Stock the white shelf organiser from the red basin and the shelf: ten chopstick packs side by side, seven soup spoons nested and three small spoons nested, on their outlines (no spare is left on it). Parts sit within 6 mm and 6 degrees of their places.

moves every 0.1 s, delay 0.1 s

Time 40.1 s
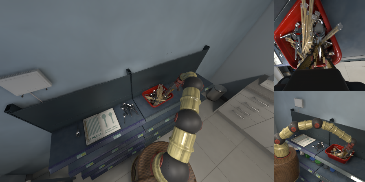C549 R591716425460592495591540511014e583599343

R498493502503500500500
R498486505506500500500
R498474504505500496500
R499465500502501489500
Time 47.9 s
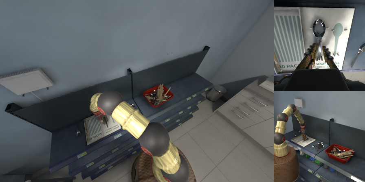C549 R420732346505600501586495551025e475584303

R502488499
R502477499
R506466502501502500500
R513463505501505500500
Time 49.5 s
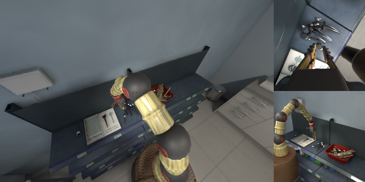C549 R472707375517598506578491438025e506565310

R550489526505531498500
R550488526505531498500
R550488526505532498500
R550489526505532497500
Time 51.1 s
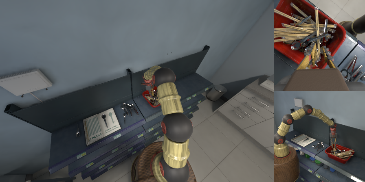C549 R543710413526596492464502407025e535579335

R503509498
hold
hold
hold
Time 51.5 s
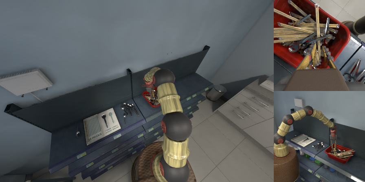C549 R545713412527596492464503407025e536580336

hold
hold
R499499499
hold
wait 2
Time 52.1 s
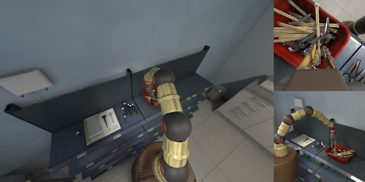C549 R544713413527596492464503407025e536580336

R497505501499500500500
R495513503498501500500
R496519503498501500500
R500519501
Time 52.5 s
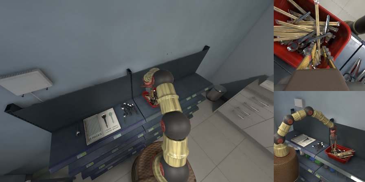C549 R543717414527596490464501407025e534585340

R503515498
R504509496500500500500
R503503497
hold
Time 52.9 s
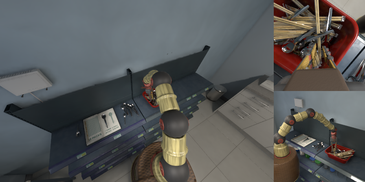C549 R543723413527596490463500407025e535588341

hold
R500500499500500500476
hold
hold
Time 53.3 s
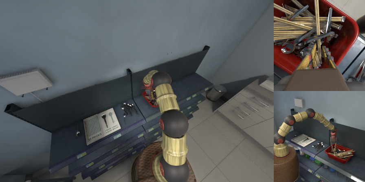C549 R543723414527596490463501407025e535588341

hold
hold
hold
hold
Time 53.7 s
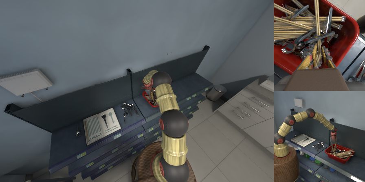C549 R543724414527596490463501407012e534588341

hold
hold
hold
R501498499
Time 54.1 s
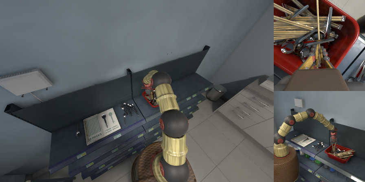C549 R543724413527596490463500407005e535588341

hold
hold
hold
R501489499
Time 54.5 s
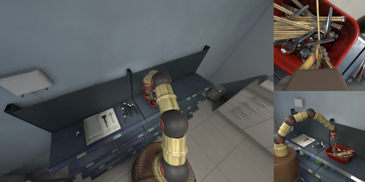C549 R543724413527596490463500407005e535588341

R500477499501500502500
R500463499504500509500
R499457497506499516500
R499458492506495519500
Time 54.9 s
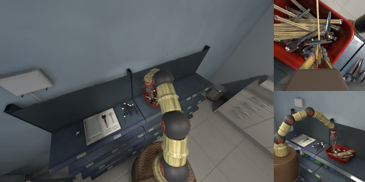C549 R543714413519598493464501407005e539577333

R497465489505488517500
R497479490502479511500
R497490493500473504500
R497497495499469501500
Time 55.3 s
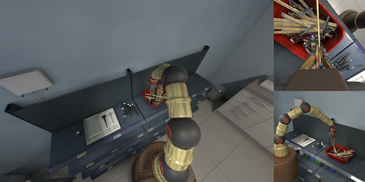C549 R541702411500600501485501401005e543568327

R497495495500468500500
R498494492500469500500
R499494490500469500500
R499496490500469500500
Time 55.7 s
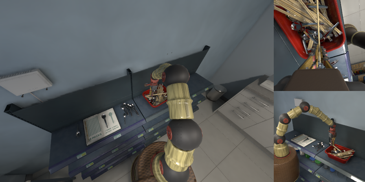C549 R541701408500600500530500405005e544566323

R498496491500469500500
R497497492500468500500
R497498492500468500500
R498498491500469500500
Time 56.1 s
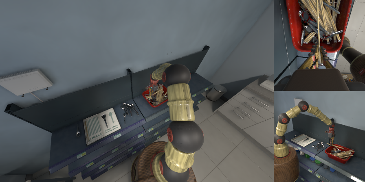C549 R540700405499600500569501428005e543565322

R498497490500469500500
R498497490500468500500
R498498490500468500500
R498498490500469500500
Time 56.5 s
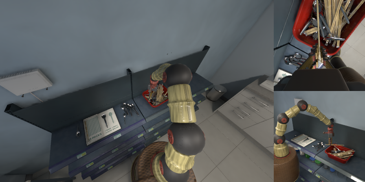C549 R539699401499600500594501466005e543563320

R498498490500469500500
R497498490500469500500
R497498490500469500500
R498498491500471500500
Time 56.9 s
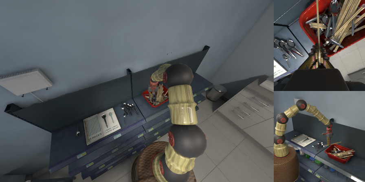C549 R538699398499600500599501511005e542561317

R498497492500474500500
R499498493500480500500
R499498495500486500500
R500499497500493500500
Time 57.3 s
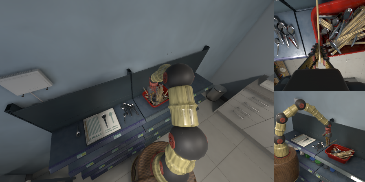C549 R537699395499600500590501543005e542560316

hold
hold
hold
R492499494
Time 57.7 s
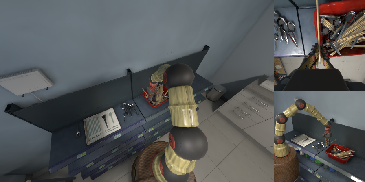C549 R537699395499600500588501547005e542560316

R481501488
R468503482
R458504477
R448506471
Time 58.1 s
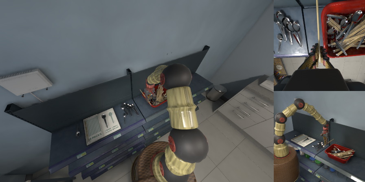C549 R525701388500600500588500547005e536559313

R442507468
R440507467
R440507467
R440507467
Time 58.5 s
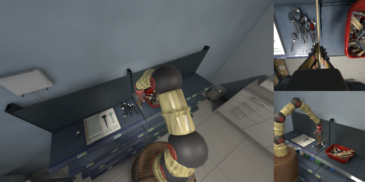C549 R500704376501600500588499547005e525558308

R440508467
R441508467
R441507467
R440507467
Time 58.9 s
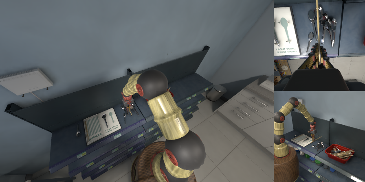C549 R475708362501600500588499547005e512560304

R440507467500499501500
R440508467
R440507467
R440507467
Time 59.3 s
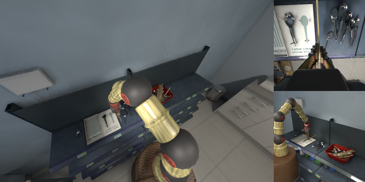C549 R450712348501600501588499548005e499563299

R440507467
R441507468
R442507468
R448507472
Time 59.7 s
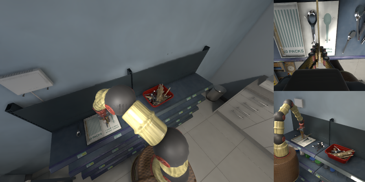C549 R425716335501600501588499548005e485570294

R457508476
R470510483
R481514489
R491516495
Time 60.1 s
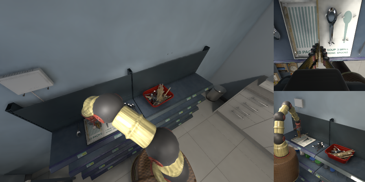C549 R412721328501600500588499548005e476576292

R497515498
R500508499
R501502499
R501498499
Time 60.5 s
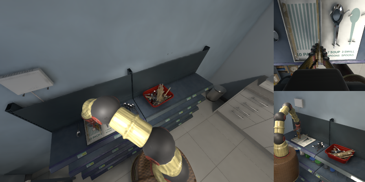C549 R410725327500600500588500548005e474579292

hold
hold
hold
R502498500
hold
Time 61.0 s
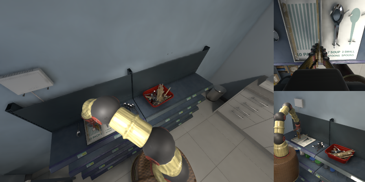C549 R410725327500600500588500548005e474579292

hold
hold
R502498499498500503500
R502499499497500505500
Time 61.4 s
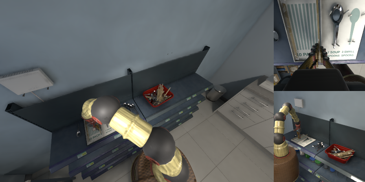C549 R410725327499600499588501548005e475579293

R503500500495500508500
R503501499494500509500
R503502500495501508500
R502504500497500506500
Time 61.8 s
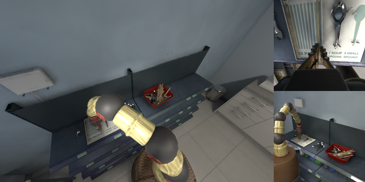C549 R411727327488599492587515546005e478578295

R502506499498500503500
R501507499499500501514
hold
R501500499
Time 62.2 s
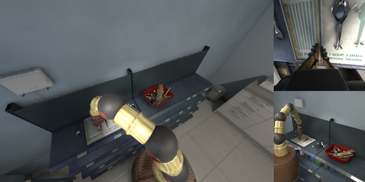C549 R411730327485598490587518546005e478580297

hold
hold
hold
R501497499
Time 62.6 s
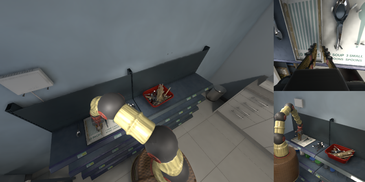C549 R411730327485598490587518546020e478580297

R501490499
R501482499
R502479499
R503483499
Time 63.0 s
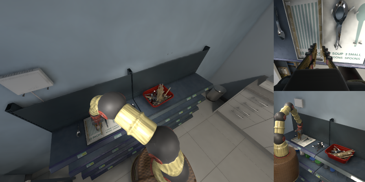C549 R411724327485598490587518546020e480577296

R502489499
hold
hold
hold
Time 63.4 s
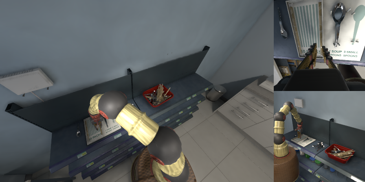C549 R411722327485598490587518546020e481576295

R504489501500500500540
R511481505500500500540
R525479514501500500540
R540484522501500499540
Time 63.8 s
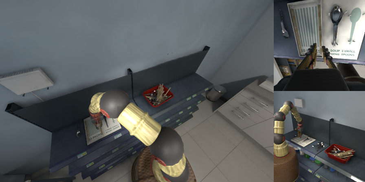C549 R416717330485598491587517546024e486571295

R551488530501500498540
R557490534501500498540
R560492535501500498540
R561491535501500498540
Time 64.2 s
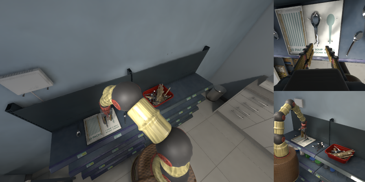C549 R437713344487599492587516547057e497566300

R561491535501500497540
R561491535502500497540
R561491536502500497535
R561491536502500497500
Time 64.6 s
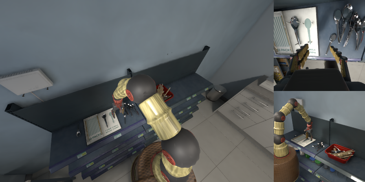C549 R462710359489599494587513547093e509563305

R561491536
R561491536501500497500
R561490536502500497500
R561491535502500497500
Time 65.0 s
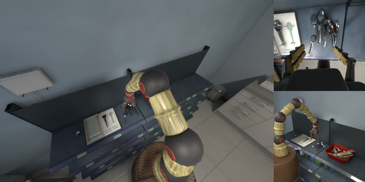C549 R486707374491600495588510547110e521561310

R561491536502500497500
R561491536502500497500
R561491536502500497500
R562492536
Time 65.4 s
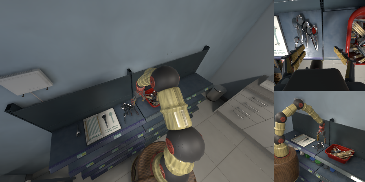C549 R511703389494600497588507547110e531562316

R562494536501500497500
R562496536502501497500
R561498536502501497500
R561499536
